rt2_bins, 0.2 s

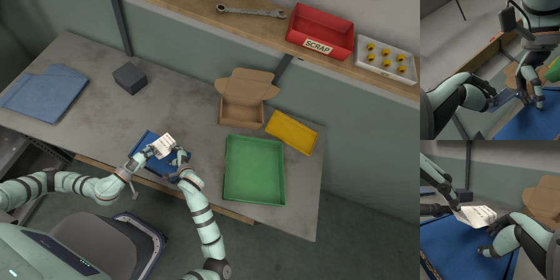R 507 -36 934, -4 60 -80, 96 26 14, 29, tips 13 19 105, 18 60 105, 4 61 105. L 466 17 996, 80 -8 -59, -59 6 -81, 0, tips 12 -35 104, 21 -41 104, 3 -45 106. Base. Camera 277 -215 1757, 42 9 -90, 49 -86 15

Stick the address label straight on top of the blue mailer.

0 128 128 128 128 128 128 159 128 128 128 128 128 128 128 128 128 121 126 113 126 109 127 254 128 128 128 128 122 131 128 128 128 128 128 128
